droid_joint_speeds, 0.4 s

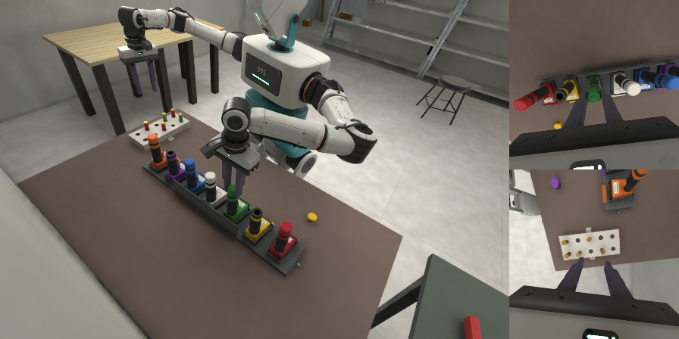R joints 110 54 -94 91 -78 103 -51, 480 -320 222, 0 0 -100, 100 -3 0, 51. L joints 101 52 -87 94 -82 101 55, 482 292 182, 0 0 -100, 23 -97 0, 32. Torso joints 299. Base. Camera 779 674 747, -50 -51 -70, -77 63 9

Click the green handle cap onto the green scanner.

[0.00, 0.00, 0.00, -0.01, 0.00, 0.00, 0.00, 0.61, -0.08, 0.02, -0.02, 0.04, -0.05, -0.08, 0.01, 1.00, 0.000, 0.000, 0.000, 0.000]
